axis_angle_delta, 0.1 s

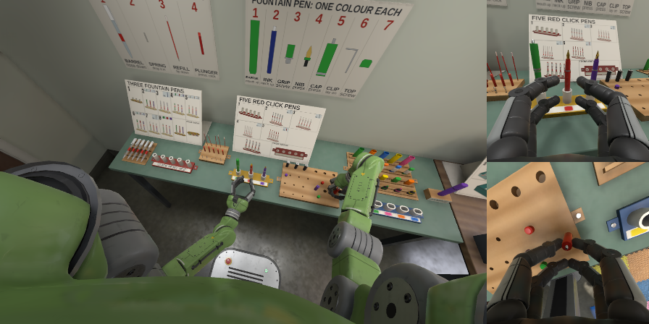R 502 -336 39, 0 0 -100, -39 -92 0, 10, tips 19 -13 146, 18 13 146, -18 6 144, -18 -6 144. L 457 80 64, 99 -15 -2, -15 -99 0, 25, tips 18 20 147, 18 -21 146, -18 -20 146, -18 21 147. Base. Camera 99 14 839, 51 11 -85, 22 -98 0

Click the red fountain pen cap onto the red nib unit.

right position: 0.0 0.0 0.4; rotation: 0.62 0.77 0.10 0.1; gripper: 0.0; thumb: 0.0 0.9 -0.3; index: 0.0 -1.2 -0.5; middle: 0.0 -0.6 -0.3; ring: 0.0 0.6 -0.3
left position: 0.0 0.0 0.0; gripper: 2.5; thumb: 0.0 0.0 0.0; index: 0.0 0.0 0.0; middle: 0.0 0.0 0.0; ring: 0.0 0.0 0.0
base: 0.0 0.0 0.0
